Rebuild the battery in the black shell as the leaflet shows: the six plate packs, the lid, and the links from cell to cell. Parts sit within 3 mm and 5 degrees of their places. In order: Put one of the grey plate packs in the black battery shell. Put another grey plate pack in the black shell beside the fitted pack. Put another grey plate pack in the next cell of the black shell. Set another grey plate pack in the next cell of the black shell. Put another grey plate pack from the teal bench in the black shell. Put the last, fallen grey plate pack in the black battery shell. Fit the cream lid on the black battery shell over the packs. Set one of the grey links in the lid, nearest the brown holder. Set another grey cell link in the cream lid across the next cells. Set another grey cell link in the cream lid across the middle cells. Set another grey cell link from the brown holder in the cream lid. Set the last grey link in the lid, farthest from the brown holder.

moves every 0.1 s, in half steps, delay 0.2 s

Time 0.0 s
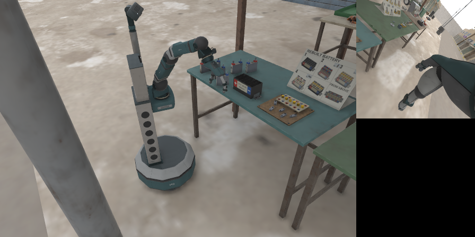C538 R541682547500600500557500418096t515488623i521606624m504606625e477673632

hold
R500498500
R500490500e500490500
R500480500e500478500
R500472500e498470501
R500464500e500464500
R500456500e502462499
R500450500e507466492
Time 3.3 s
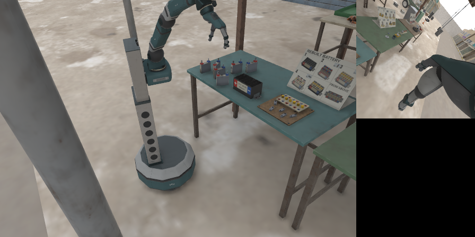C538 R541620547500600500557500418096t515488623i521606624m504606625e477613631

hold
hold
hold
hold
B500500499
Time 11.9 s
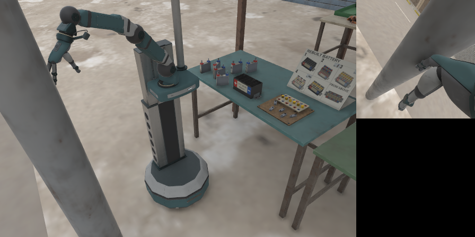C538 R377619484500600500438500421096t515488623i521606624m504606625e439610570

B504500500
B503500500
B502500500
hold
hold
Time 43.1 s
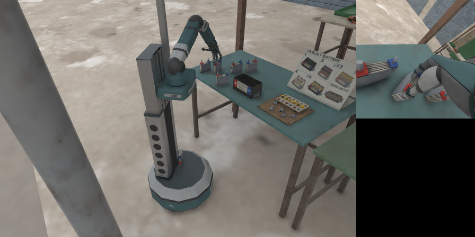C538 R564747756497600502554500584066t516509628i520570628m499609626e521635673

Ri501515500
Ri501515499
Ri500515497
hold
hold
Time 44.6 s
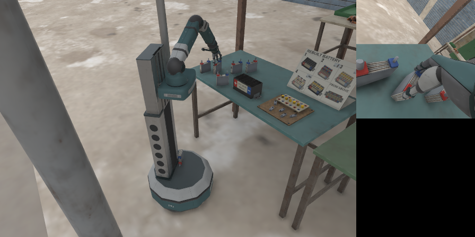C538 R564748756497600501553501585078t516509628i521596627m499609626e521636673

R500502497494488492500
R500502497491484491500
R499502498493484490500
R499502498494486492500
R497502500495490494500
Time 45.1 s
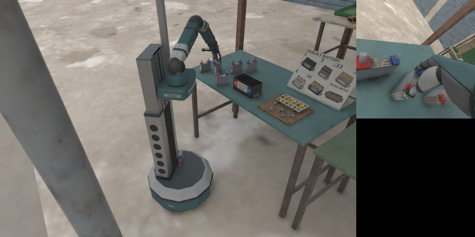C538 R565748756504600496544502590078t516509628i521596627m498609626e521636674

R497502500498494497500
hold
hold
R497498500
R498492501
R498478501
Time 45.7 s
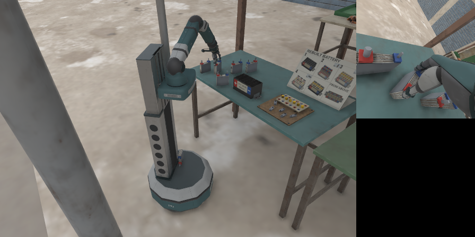C538 R565748756507600494540503592078t517509628i521596627m498609625e520636674

R500462500
R500464500
R500474500
hold
hold
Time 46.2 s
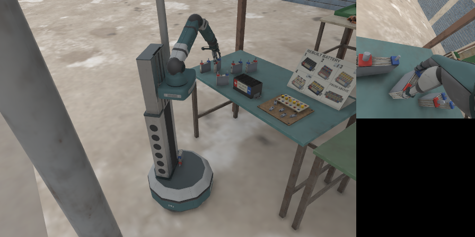C538 R564744756506600494540503592078t516509628i521596627m499609626e520633672

hold
R500492497
Ri500509498
Ri501507498
Ri501507498
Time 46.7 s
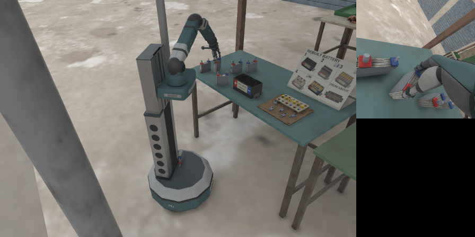C538 R564743756506600494539503592078t516509628i521596627m499609626e519633672

Ri501507498
Ri500507498
Ri500508497
Ri500508497
hold
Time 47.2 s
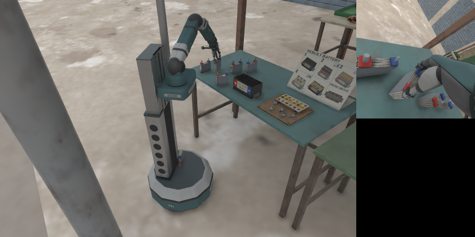C538 R564743756506600494539503592083t516509628i522606624m499609626e519633672

hold
hold
Rt497515499i501507496
R500508497t499505499m500496500
R499508496t500502500
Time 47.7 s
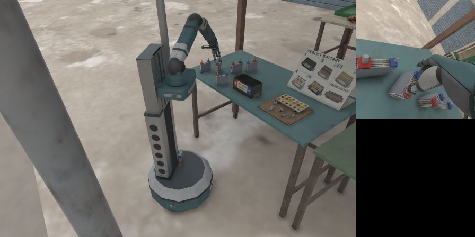C538 R564741756507600494539503592061t514526628i522612622m501592627e519632672

R499504496i500506497
Rm500499500
Rm499495500
Rm499494500
Rt499490500m500501500
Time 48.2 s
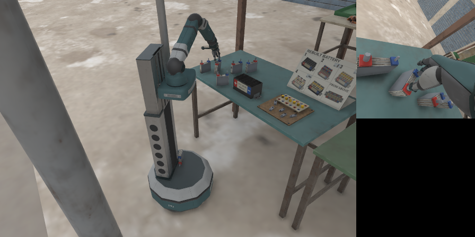C538 R564742755507600494539503592060t514529627i523619618m501589627e519633672

Rt499486500
Rt499483499
Rt499486498
Rt499492498
Rt499493497
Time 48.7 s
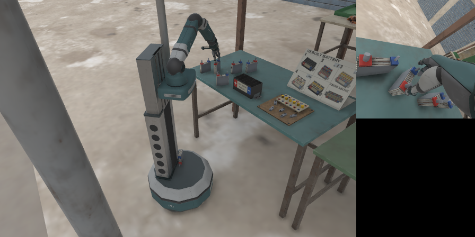C538 R564743755507600494539503592076t513513627i523620617m501588627e519633672

Rt499497498
Rt500500499
hold
Rt500502500
hold
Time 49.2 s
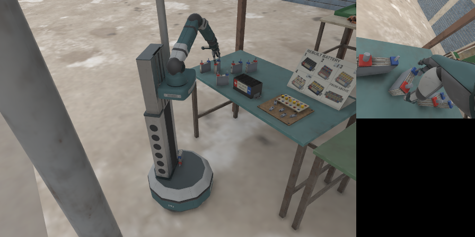C538 R564743755507600494539503592083t511506624i523620617m501588627e519633672

Rt500501500
hold
hold
hold
R500498500
R500498503
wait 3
R500494500
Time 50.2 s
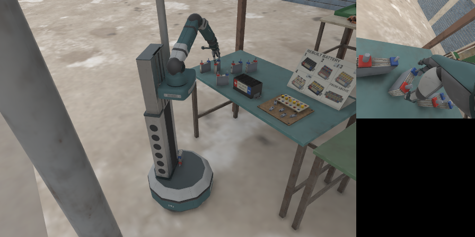C538 R564742756507600494539503592081t512508624i523620617m501588627e519633672

R500488500
R499482498
R500482497
R502484499
R500486500
hold
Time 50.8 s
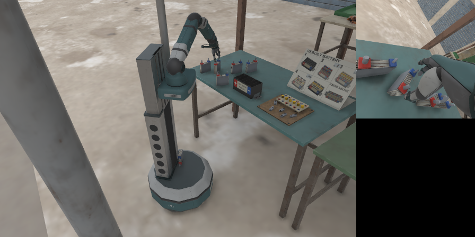C538 R564739756507600494539503592081t512508624i523620617m501588627e519631671

hold
R500500500
hold
Rm503510498
Rm504515499
Rm503515499
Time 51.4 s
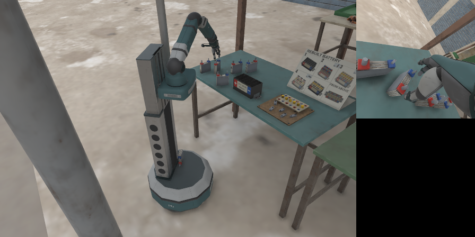C538 R564737756507600494539503592081t512508624i523620617m501589627e518630670

Rm501514498
Rm500511498
hold
hold
hold
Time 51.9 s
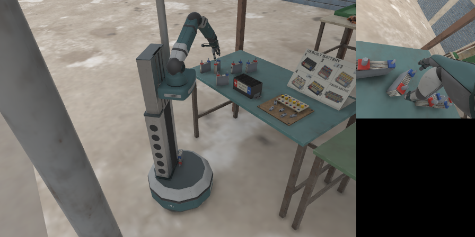C538 R564737756507600494539503592092t512509624i523620617m504612625e518630670

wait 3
R500500503502498499500
R499502508505496496500
R498514507
R500524503502498499500
R501528502
R500528500
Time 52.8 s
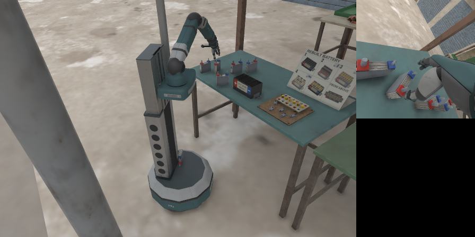C538 R564740757509600496538500593093t512509624i523620617m504613624e519632672

R499522498
R500512500
hold
hold
hold
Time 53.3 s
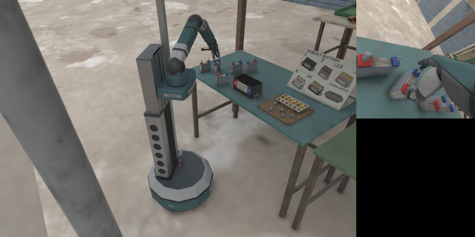C538 R564745757509600496538500593093t512509624i523620617m504613624e520635673

Rt501514501m500488502
Rt503524498m500485503
Rt504528495m499485502
Rt505529493m499485501
Rt505528492
Rt505528491
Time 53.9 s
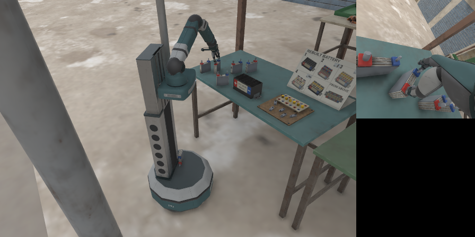C538 R564745757509600496538500593079t515520625i523620617m503608626e520635673

Rt502526492
R502498499
Rt498522494
hold
hold
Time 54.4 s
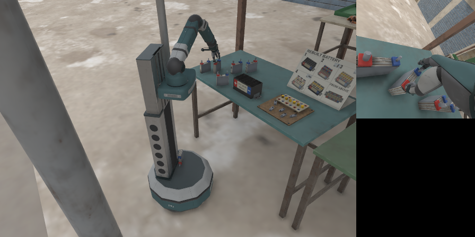C538 R564745757509600496538500593075t520526624i523620617m502612624e520635673

hold
R500498500
R500496500
R500494500
R500492500
R500486500
R502480499
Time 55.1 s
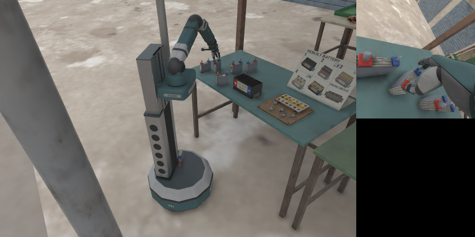C538 R564745757509600496538501593075t520526624i523620617m501612624e520635673

R500482497
hold
R500500500
R500500500500500500500
hold
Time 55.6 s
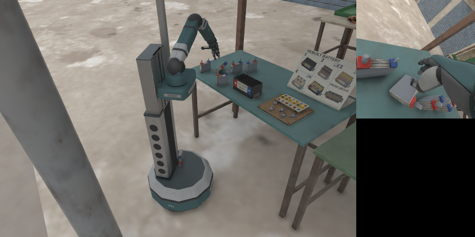C538 R564742757509600496538500593044t518547618i523620617m503592627e519633672

hold
hold
hold
R493490500499494496500t497470507i499481508m501495499
R485480503500486490500t497469507i499474508m501490499
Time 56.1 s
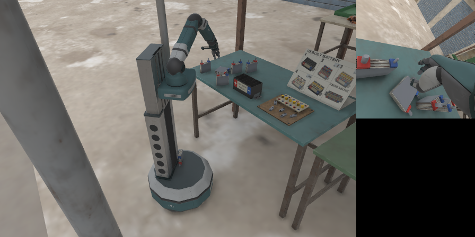C538 R564742757509600496538500593043t518547618i523620617m503592627e519633672

R472464506502474479500m501489499
R459454508504460468500i499485501m500494500
R445456510504448458500i500488500m500495500
R437468512502442449500i500489500
R432496512503440443500i500489500
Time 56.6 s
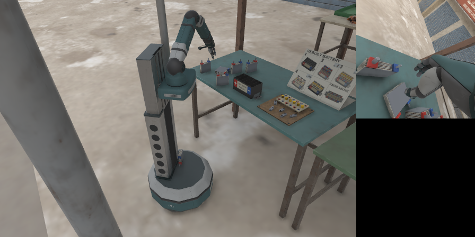C538 R556732759533594505507492599052t515517625i521588626m504580626e512625669

R432520512505444442500t500505499i500499500m500497499
R443532510505454449500t500499500i500497500m500500499
R456534507505466459500t500499500i500497500
R474532504504480475500m500501500
R487530502502490489500t500499500
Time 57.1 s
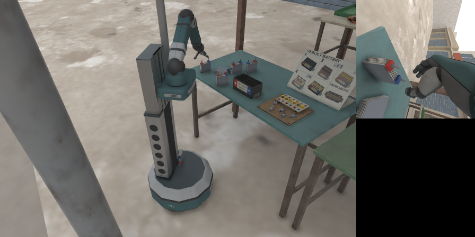C538 R543735763564570530460497592045t515518624i521580626m504577625e506624671

R496518501
hold
R499498498500500500500
hold
R500500500
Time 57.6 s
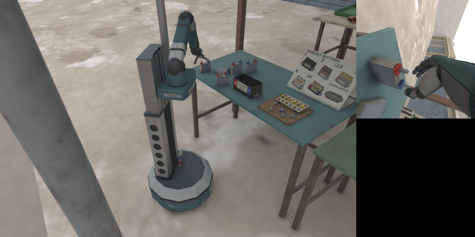C538 R540739764568564535454500589046t515517624i521578626m504578625e505629675

R500508500498500501500
R500520500500502503500
R500532500500502503500
R500542500
R500546500
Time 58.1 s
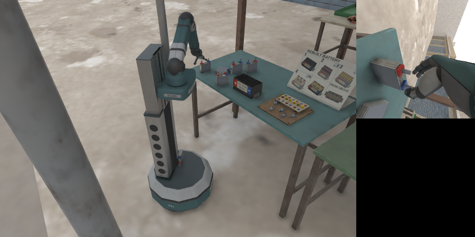C538 R540742764567565535455500589046t515517624i521577626m504578625e506630676

R500546500
R500538500
R499526498
R497512500
hold
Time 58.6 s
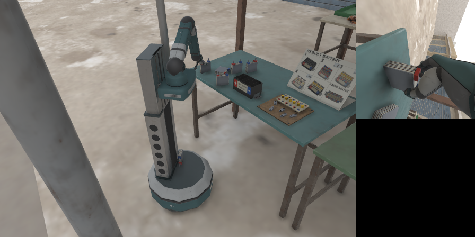C538 R541754764567566534455500589046t515517624i521577626m504578625e507638681

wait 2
Rt500505500i500494500m500495500
hold
Ri500494500m500495500
Rt500504500i500494500m500495500
Rt500504500i500494500m500495500
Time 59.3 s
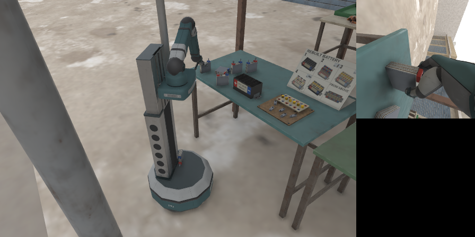C538 R540755764567566534455500589038t515520624i521573626m504574625e507640682

Rt500504500i500494500m500495500
Rt500504500i500494500m500495500
Rt500505500i500499499m500495500
Rt500502500i500500499m500498500
Rt501510498i500491498m500498499
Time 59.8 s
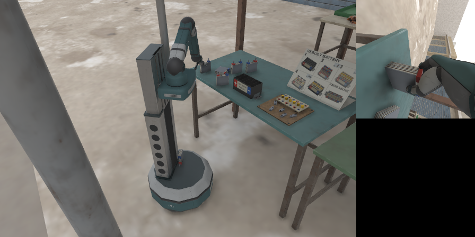C538 R540755764567566534455500589026t515525625i521566626m504567625e507640682

Rt502520493i499483495m500494497
Rt503528490i499478493m500490496
hold
R500498497i499478492m501490496
R500496497
R502492499
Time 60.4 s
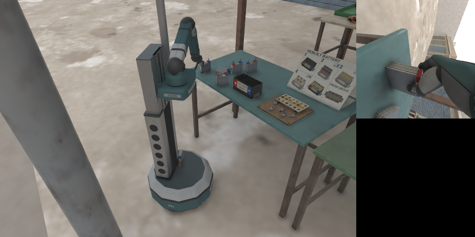C538 R540755764567566534455500589022t515528624i522564626m504565625e507640682

R502490503
R506488508
R510488517t501528490i498480493m500492497
R513490525500502500500
R516490528
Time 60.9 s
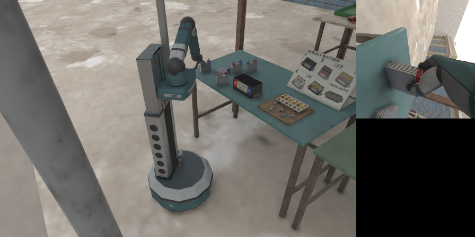C538 R541754765567566534455500589022t517527625i523564626m505564625e507639681

R517490530
R516494528
R516496528
R514494527
R510494520
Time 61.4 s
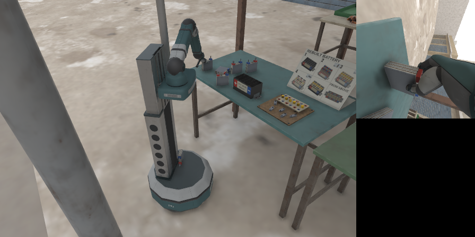C538 R546753774568566533456500590022t517527625i523564626m505565625e509643683

R505494511500500500500
hold
hold
hold
hold
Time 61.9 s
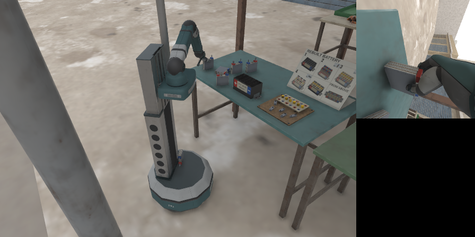C538 R548753778568566533456501590022t517527625i523564626m505565625e510646684

R499500498
R499504498501500502500
R499504498499504506500
R500500500495508514500
R501496502489516525500
